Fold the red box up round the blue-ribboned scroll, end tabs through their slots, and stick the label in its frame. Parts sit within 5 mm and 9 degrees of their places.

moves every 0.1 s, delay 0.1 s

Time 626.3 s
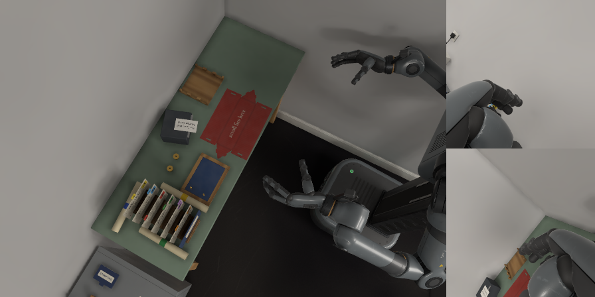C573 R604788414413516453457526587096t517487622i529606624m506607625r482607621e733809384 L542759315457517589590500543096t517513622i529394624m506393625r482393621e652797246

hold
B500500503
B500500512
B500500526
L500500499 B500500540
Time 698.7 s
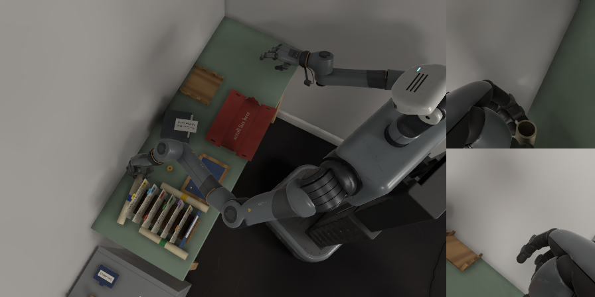C573 R545831451440577522428436526044t517505621i527588622m506544575r487541566e672802401 L416849335477579443591496459022t517472623i525432625m506434623r486457557e509790289

R516500530505494514500
R510500519503496509500 L500500500
hold
hold
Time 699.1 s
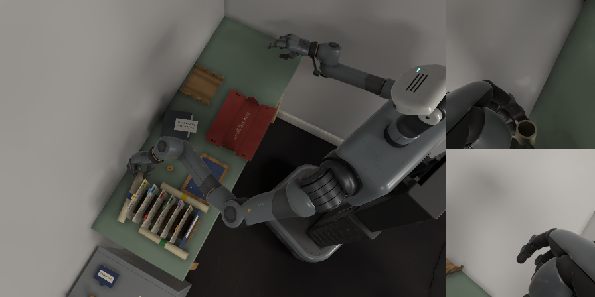C573 R551831461427564521438424518044t517505621i527588622m506544575r487541566e668805396 L416848336477579443591496459022t517472623i525432625m506434623r486457557e509790289

hold
R500500499
hold
L500500500
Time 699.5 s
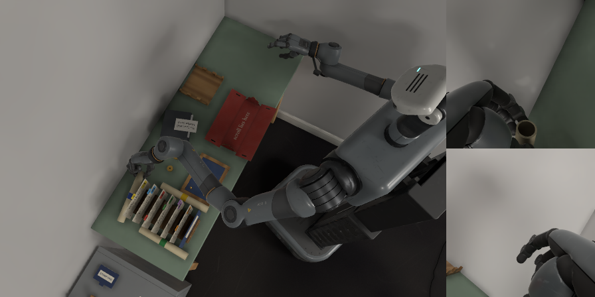C573 R551831461427564521438424518044t517505621i527588622m506544575r487541566e668805396 L416848336477579443591496459022t517472623i525432625m506434623r486457557e509790289

hold
hold
L504490508t501491498i500506499m500502500
L508481516m500503500
L510479521t501490498i499507499e496496503
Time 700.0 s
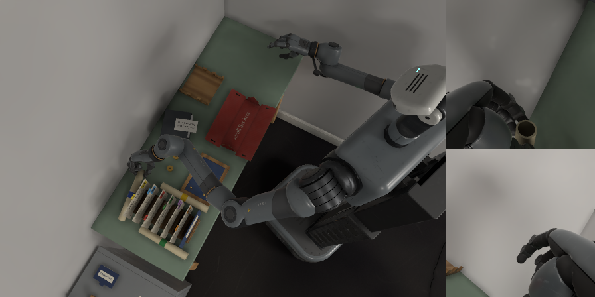C573 R550831461427565521438424518044t517505621i527588622m506544575r487541566e668805396 L417844339477579443591496459022t517471623i525432625m506435624r486457557e509790290

L511481521i499508498m500503499e496497505
L511482521
L512483522
L512484524
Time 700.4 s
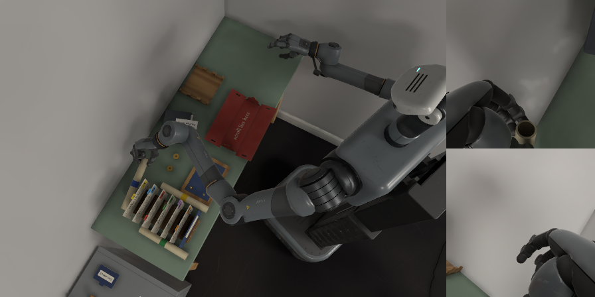C573 R550831461427565521438424518044t517505621i527588622m506544575r487541566e668806396 L422837347477579443591496459021t516471623i525433625m506435624r486457557e508789292

L513486524
L513486524
L512487522
L507491514
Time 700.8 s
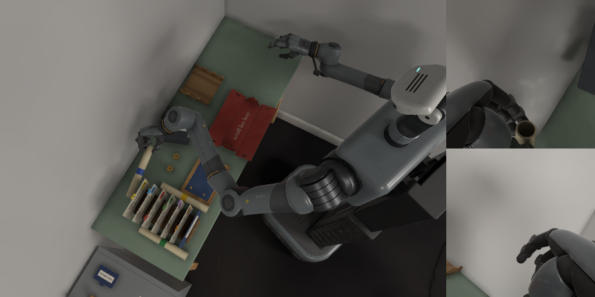C573 R551831461427565521438424518044t517505621i527588622m506544575r487541566e668805396 L428830359477579443591496459021t516471623i525433625m506435624r486457557e508789299

hold
hold
Lt503490497m500503499
hold
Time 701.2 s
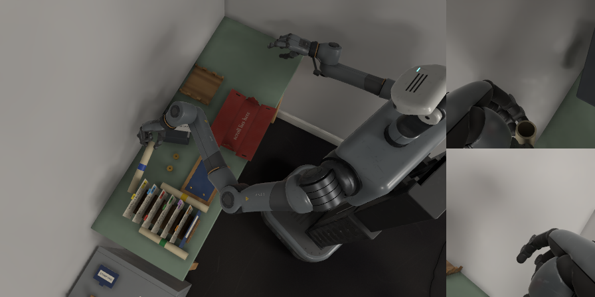C573 R550831461427565521438424518044t517505621i527588622m506544575r487541566e668806396 L428829360477579443591496459021t516471623i525433625m506435624r486457557e508789300

hold
L510494518
L521488536
L528487542t501489497
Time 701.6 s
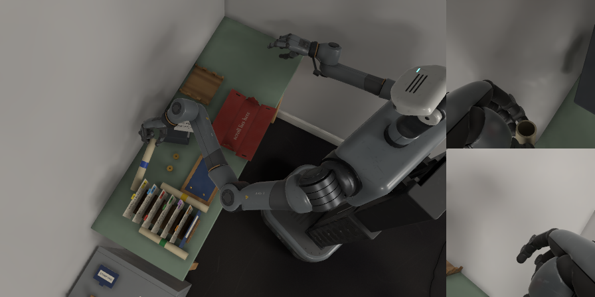C573 R550830461427565521438424518044t517505621i527588622m506544575r487541566e668806396 L431828365477579443591496459021t517471623i525433625m506435624r486457557e508789302

L532489540500500501500
L536491536t501490498
L539493531501501501500e508502518
L542496526e509504513
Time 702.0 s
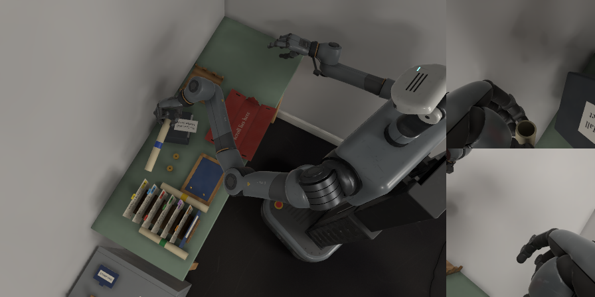C573 R551831461427565521438424518044t517505621i527588622m506544575r487541566e668806396 L446823382476579443591497458021t517472623i525433625m506435624r486457557e510790314

L545498522500501501500t502489497
L547500521
L548501520
L548501518500500501500t502488497m500503499
